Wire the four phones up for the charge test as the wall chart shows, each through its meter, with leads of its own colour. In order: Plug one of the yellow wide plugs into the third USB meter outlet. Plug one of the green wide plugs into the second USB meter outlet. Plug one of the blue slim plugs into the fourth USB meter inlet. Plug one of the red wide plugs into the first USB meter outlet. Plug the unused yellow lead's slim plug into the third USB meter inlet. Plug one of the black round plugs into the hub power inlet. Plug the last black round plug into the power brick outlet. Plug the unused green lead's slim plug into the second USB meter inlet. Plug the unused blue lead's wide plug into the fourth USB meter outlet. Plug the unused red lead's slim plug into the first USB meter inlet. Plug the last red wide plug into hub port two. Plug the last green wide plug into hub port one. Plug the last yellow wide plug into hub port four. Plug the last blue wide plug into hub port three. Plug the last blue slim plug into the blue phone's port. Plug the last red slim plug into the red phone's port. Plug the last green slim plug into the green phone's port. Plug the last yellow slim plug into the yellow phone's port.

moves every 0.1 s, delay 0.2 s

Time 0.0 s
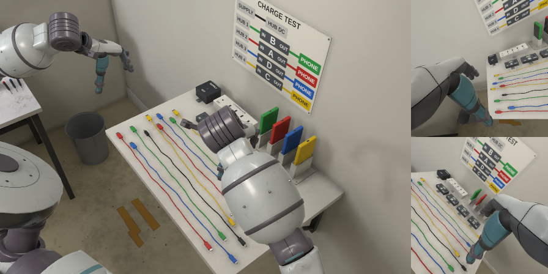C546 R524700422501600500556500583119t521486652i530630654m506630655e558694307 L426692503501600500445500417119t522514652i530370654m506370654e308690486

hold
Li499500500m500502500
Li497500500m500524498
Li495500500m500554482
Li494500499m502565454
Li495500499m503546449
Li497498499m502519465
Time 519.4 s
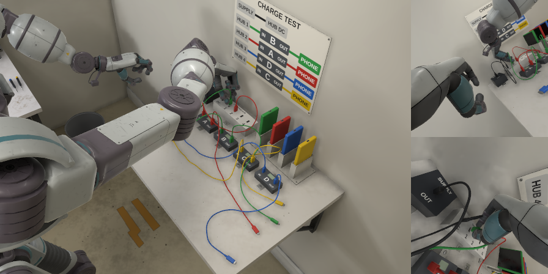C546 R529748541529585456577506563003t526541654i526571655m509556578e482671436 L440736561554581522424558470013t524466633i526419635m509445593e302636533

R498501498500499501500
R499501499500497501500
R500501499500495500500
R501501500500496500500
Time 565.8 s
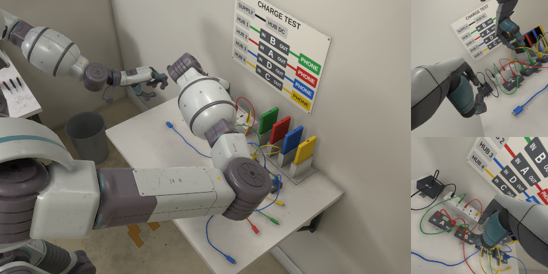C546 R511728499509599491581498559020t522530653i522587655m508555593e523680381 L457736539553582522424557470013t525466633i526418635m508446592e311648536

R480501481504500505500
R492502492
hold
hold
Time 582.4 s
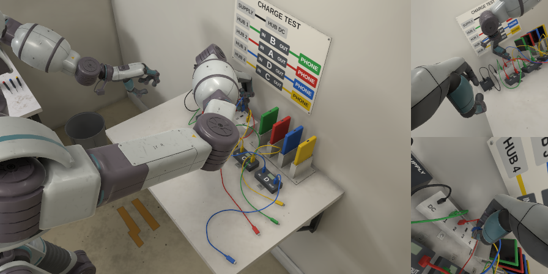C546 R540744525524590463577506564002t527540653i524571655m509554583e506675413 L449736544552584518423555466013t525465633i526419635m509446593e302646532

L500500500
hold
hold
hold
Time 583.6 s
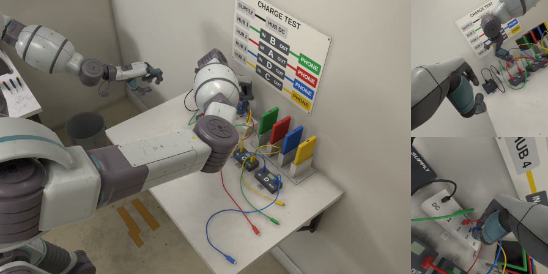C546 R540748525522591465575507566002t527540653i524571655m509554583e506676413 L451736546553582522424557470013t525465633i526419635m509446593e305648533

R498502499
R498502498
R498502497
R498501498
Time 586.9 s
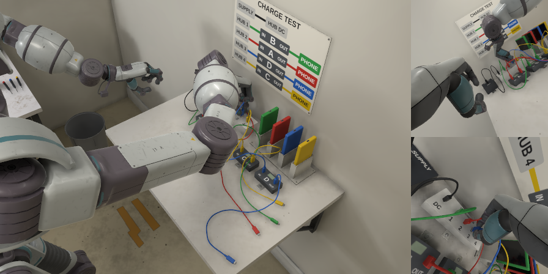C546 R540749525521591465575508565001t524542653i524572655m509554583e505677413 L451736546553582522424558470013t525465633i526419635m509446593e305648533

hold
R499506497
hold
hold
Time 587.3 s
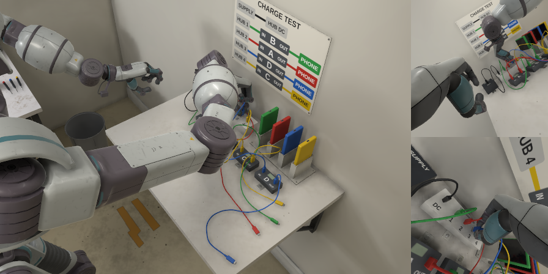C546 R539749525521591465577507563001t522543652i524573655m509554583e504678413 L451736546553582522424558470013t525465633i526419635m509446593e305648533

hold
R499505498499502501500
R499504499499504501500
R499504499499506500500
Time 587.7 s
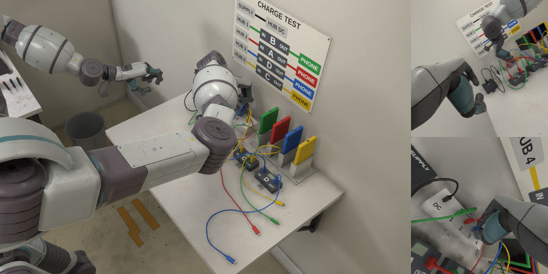C546 R539749525521591465577507563000t522543652i524573655m509554583e505678413 L451736546553582522424557470013t525465633i526419635m509446593e305648533

R498504499500507500500
R498504499500502500500
R498504498499495501500
R499505497499491501500e508499491
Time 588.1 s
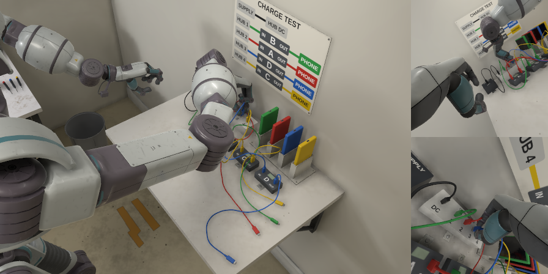C546 R539749525518591463581507558000t522543652i524574655m509554583e503678415 L451736546553582522424557470013t525465633i526419635m509446593e305648533

R499505497499492501500e508499491
R499505498500498501500
R498505499499504501500
R498506499499505501500
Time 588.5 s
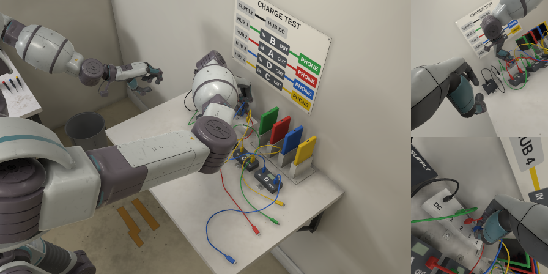C546 R539749525522591465576507565000t522544652i524574655m509554583e505677413 L451736546553582522424557470013t525465633i526419635m509446593e305648533

hold
hold
hold
hold
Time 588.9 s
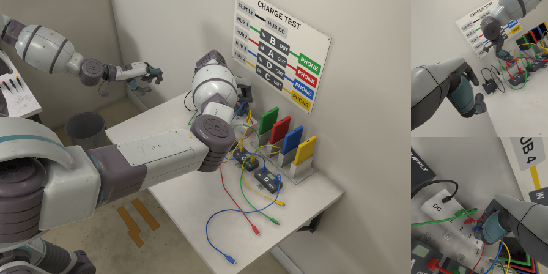C546 R539749525520591464579507561000t522544652i524574655m509554583e504677414 L451736546553582522424558470013t525465633i526419635m509446593e305648533

hold
hold
R498506498t505522494
Rt506523493
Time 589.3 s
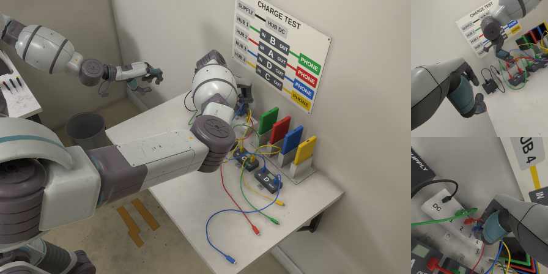C546 R539750525520591464579507561000t522544652i524574655m509554583e504677414 L451736546553582522424557470013t525465633i526419635m509446593e305648533

Rt506522493
hold
Rt504521493
Rt503521493
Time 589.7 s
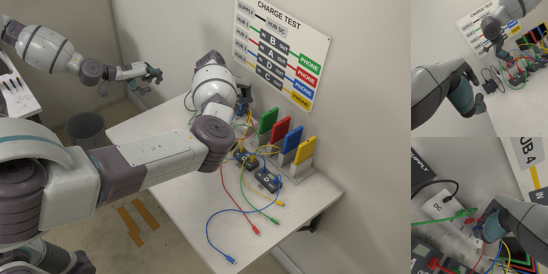C546 R538749525520591464579507561000t524545653i524575655m509554583e504677414 L451736546553582522424558470013t525465633i526419635m509446593e305648533

Rt502521493
hold
hold
hold
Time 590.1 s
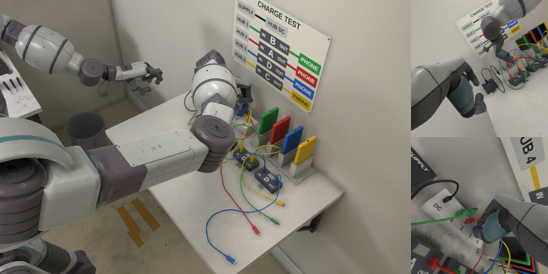C546 R538749525520591464579507561000t524545653i524575655m509554583e504677414 L451736546553582522424558470013t525465633i526419635m509446593e305648533

R500507499
R500508499
R499509499
R499509498
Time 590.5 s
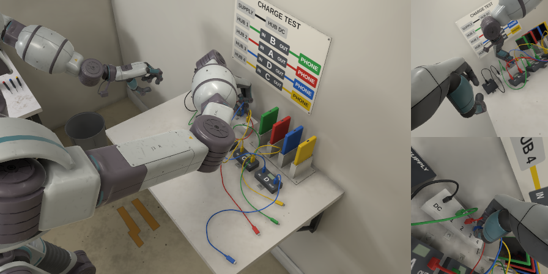C546 R539750525520591464579507561000t523545653i524575655m509554583e504677415 L451736546553582522424558470013t525465633i526419635m509446593e305648533

R499510498
R499511498
hold
hold
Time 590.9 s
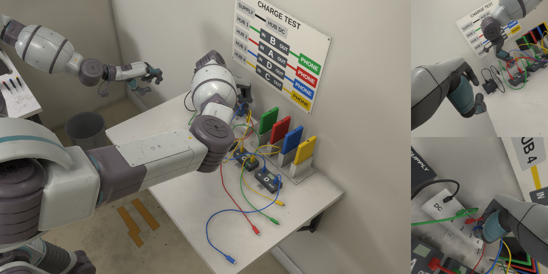C546 R538750525520591464579507561000t523545653i524576656m509555583e503678415 L451736546553582522424558470013t525465633i526419635m509446593e305648533

hold
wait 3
R500505499t498494500i500500499m500500506
R500503500t498489500i500504499
Rt498484500i499508499
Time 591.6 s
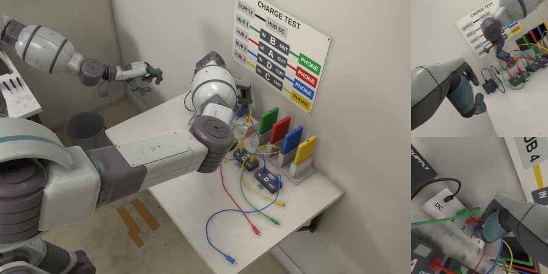C546 R538751525520591464579507561000t523545653i524576656m509554583e503678415 L451736546553582522424558470013t525465633i526419635m509446593e305648533

Rt499486500i499512499m500500504
R500500499t500494500i498511499m500500504
R500500499500500500500i499508499m500501505
Ri499504500m500501505
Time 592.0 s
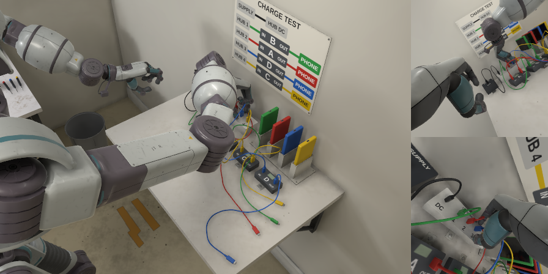C546 R538751525519591463579508561022t521529653i522587654m509554591e503678415 L451736546553582522424558470013t525465633i526419635m509446593e304648533

hold
Ri500500501
R500500501i500499501
R498493503i500498501m499500500
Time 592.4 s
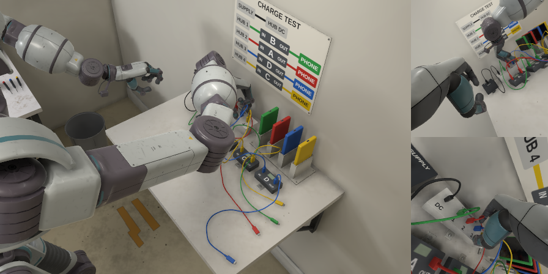C546 R538751525519591463579508561023t521529653i522591654m509555595e503678414 L451736546553582522424558470013t525465633i526419635m509446593e304648533

R496483507i500497500
R491469511i500497500m500500498
R486459512i500497500e502481508
R478455505502500501500e509482500
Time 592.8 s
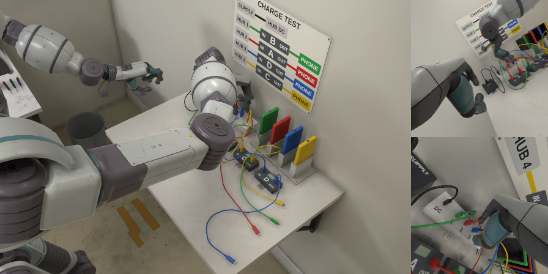C546 R538746526519591464579508561022t521529653i522589655m508555595e503677415 L451736546553582522424558470013t525465633i526419635m509446593e305648533

R472460495504500502500e515490488
R465475479508501504500e521506470
R461490467510502506500e524519458
R459500460511502507500e522526452
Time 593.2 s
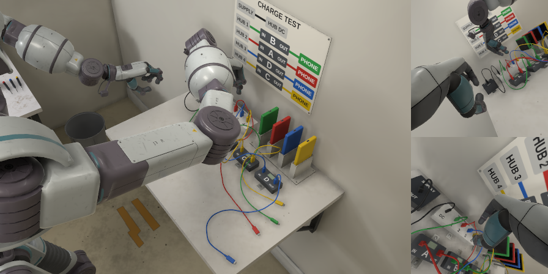C546 R525728526517594470579505561021t521529653i522587655m509555593e509671411 L451736547553582522424558470013t525465633i526419635m509446593e305648533

R458501459511502507500e516527453
R457500460512502507500e512526454
R457501461511502507500e508526456
R459503463510501507500e504526460
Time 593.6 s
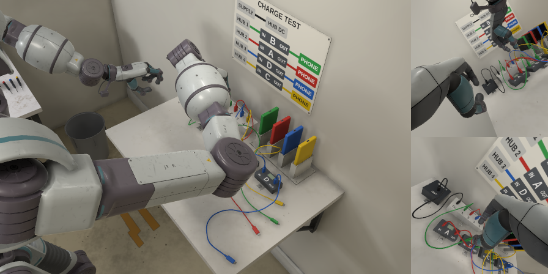C546 R510727513510598485580501561021t521529653i522587655m509555593e516679397 L452735546553582522424558470013t525465633i526419635m509446593e305648533

R465501468509501506500e502522466 L500500500
R478502479505501504500e500513479
Re500506492
hold
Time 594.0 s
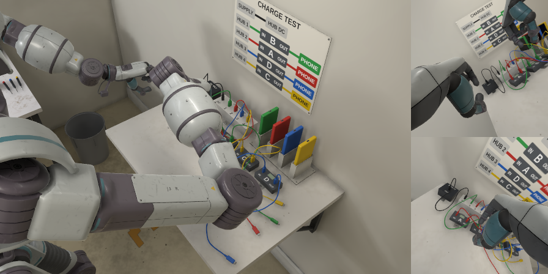C546 R494727500502600500580498560021t521529653i522587655m509555593e518689380 L451736546553582522424558470013t525465633i526419635m509446593e304648533

R500503501499500501500
hold
hold
hold
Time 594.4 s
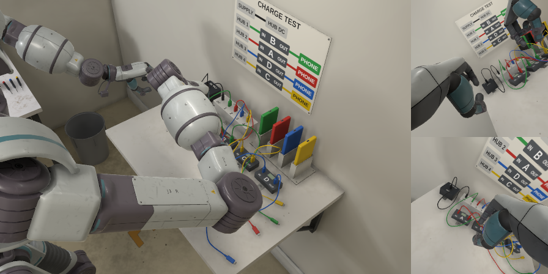C546 R493728499501600500580499559021t521529653i522587655m509555593e518690378 L451736547553582522424557470013t525465633i526419635m509446593e305648533

hold
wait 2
R500501500
R500501500
hold
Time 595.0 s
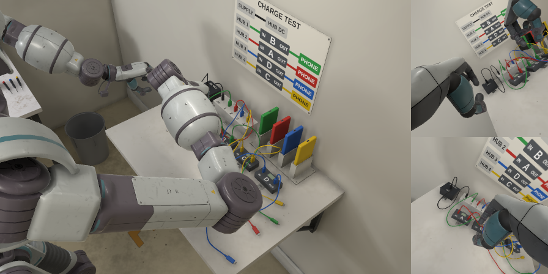C546 R493728499501600500580499559021t521529653i522587655m509555593e518690378 L451736546553582522424557470013t525465633i526419635m509446593e305648533

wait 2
Rt500496501i499506501
Rt500483503i499519502
Rt500470502i499529501
Rt501468499i500534497
Rt501475496i501523496
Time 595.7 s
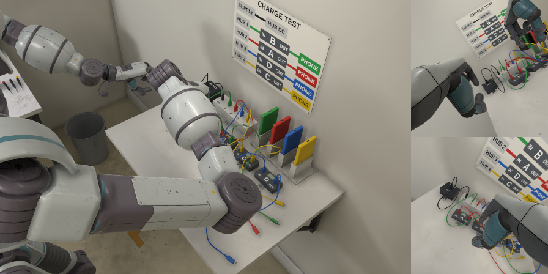C546 R493728499501600500580499559049t521511656i521607657m509555593e518690378 L451736546553582522424557470013t525465633i526419635m509446593e305648533

hold
Ri500503499
hold
Li500499501
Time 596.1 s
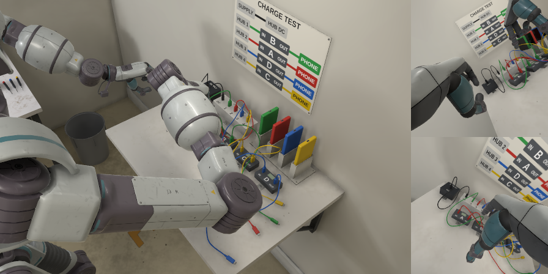C546 R493728499501600500580499559084t521487652i522629653m509555593e518690378 L451736546553582522424557470013t525465633i526419635m509446593e305648533

Lt500503505i499495507
Lt500516516i497480517
Lt501534520i496464517
Lt501538513i498465509
Lt498529503i499476500
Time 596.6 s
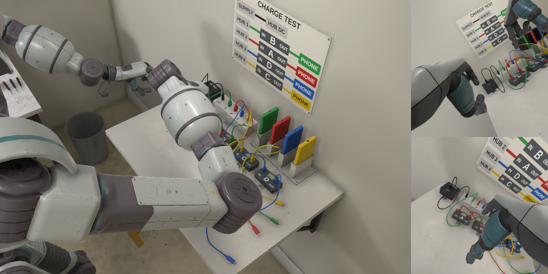C546 R493728499501600500580499559085t521487652i522629653m509555593e518690378 L451736546553582522424557470022t525471640i524410645m509446593e305648533

Lt496514498
Lt497507498i500496499
hold
hold
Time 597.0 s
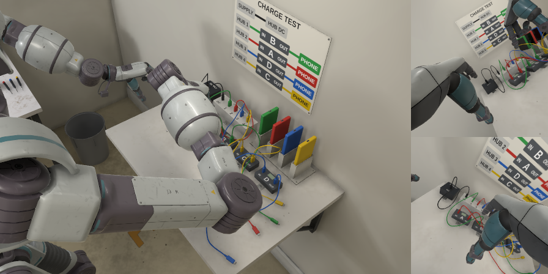C546 R493728499501600500580499559085t521487652i522629653m509555593e518690378 L451736546553582522424557470081t523510653i521372653m509446593e305648533

hold
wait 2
R505501481500499500500t500502501i500498501 L507499483496499499500t500492502i500503501e506500503
R510501462500498500500t500505501i500495501 L514498466491499499500t500489502i500506502
R514501447500497500500t500508501i500492501 L520496452489498499500t500487501i500509501
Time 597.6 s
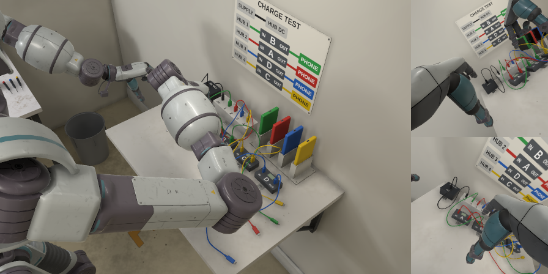C546 R494728497501600500580499560084t521487652i522629653m509555593e519690376 L452736545553582521424557468083t522512652i522372653m509446593e305648533

R515501443500497501500t500510501i500492501e515497442 L522497448488498499500t500489500i500510501
R515501443500497501500t500511500i500494499e514493438 L522498447488498499500t500490500i500510500
R514502444500497501500t500508500i500496498e511491437 L521498449487498499500t500490500i500509500
R514501444500497500500e508489436 L521498449487498499500t500490500i500510500
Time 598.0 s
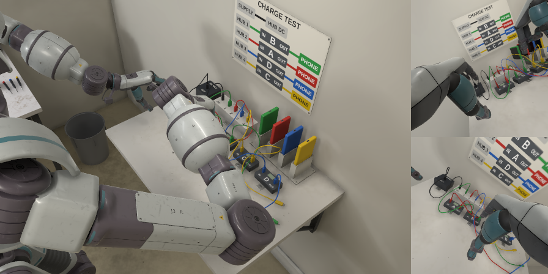C546 R499729477501600500578499562068t522496654i522615657m509555593e523690359 L459735526554583510426553458062t522498653i522384655m509446593e310651535

R514502443499497500500t500502499i500496499e505486435 L521498449487498499500t500490500i500509500
R515501443499497501500t500505500i500493500e502483434 L521498448488498499500t500491500i500510500
R515501443499496501500t500509500i500491496e498480433 L521497448488498499500t500491500i500510500e534520504
R514502443499496501500t500509498i501490490e495478432 L521499448487498499500t500491500i500510500e536522503
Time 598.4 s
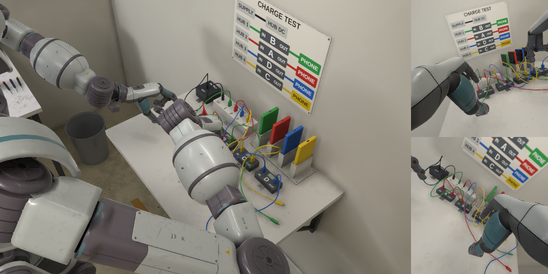C546 R505729452501600500575499566056t522504654i522608655m509555593e527684326 L469734502556583495429545446042t522484654i522398655m509446593e324660538

R514502444500497500500t501510491i502491485e492474432 L522497449487498499500t499491500i500510500e537524501
R515501444500497500500t501510484i502492485e488469433 L521498449488498499500t500491500i501510500e538527498
R515502443500497501500t502509483i502492491e484466433 L521498448488497499500t500490500e539529496
R515501443500497501500t501507489i501491497e481463435 L521498448487497498500t500491500i501507500e540530493
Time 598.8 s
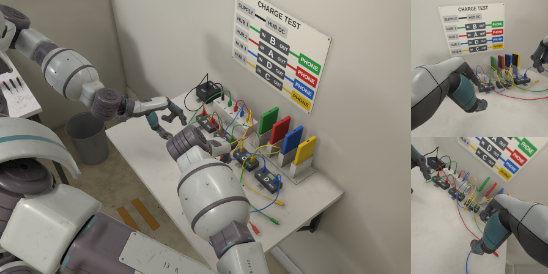C546 R511730429502600500571499570035t523519645i524594639m509555593e524674298 L478733481557580482431535437024t521473654i522411655m509446593e338670538

R514502443500497501500t500508495i501490500e477460438 L521500448487498499500t500496500i501506500e541531491
R514504444500497501500t500509498i501493500e474458442 L521499448488498499500t500499499i500503499e541531488
R514508446500497501500t500508499i501495499e472458447 L521498448488498499500t501494498i501508498m500500499e541532484
R513520450500496501500i501496500 L521499448487498498500t500499500i500501500m500500501e540533481
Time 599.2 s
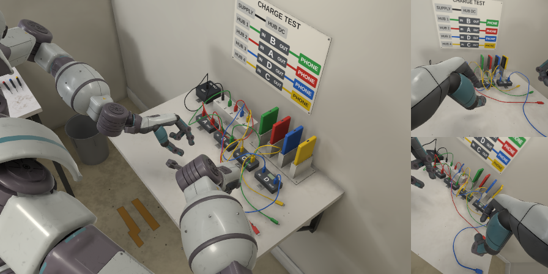C546 R516730408501600500568499573021t524528634i525583636m509555593e517662278 L486733461559575471433525430013t522466654i523418655m509446593e351679536

R511532455500496500500t500506500i500497500 L521499449487498498500m500500501e539534478
R510542461500497500500t501500499i501495498m500500498 L521499449488497499500e539534475
R509545467500497501500t500497500i500499500m500500499 L522498449488497499500e538533471
R508543472500497501500t500500501 L522500447487498499500e537533468
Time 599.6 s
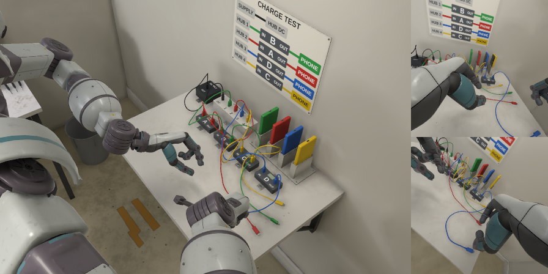C546 R521742387501600500564499577010t524536633i526578635m509555593e505647258 L496732437562567459437512424011t522464653i523420655m509446593e371696526

R506537476500498500500t500503501m500500501 L521501449487498499500e534533467
R503522485500499500500t500504500 L518500453489498498500e529529468
R501508495t501505498i501495498m500500499 L515499461491498498500e523523471
R500499501t500502500i500501500m500499500 L509499477494499499500
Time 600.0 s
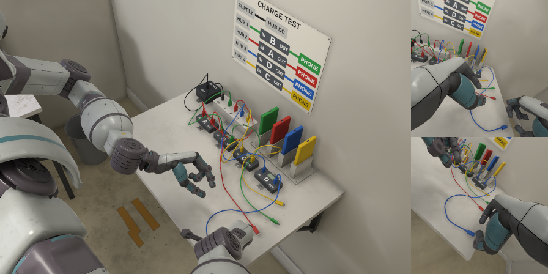C546 R524757377500600500562500579009t524537634i526578635m509555593e503646256 L505732416564558450439499421011t522465653i523420655m509446593e386709513

L503501492
Ri499503501m500500501 L500500500
hold
hold
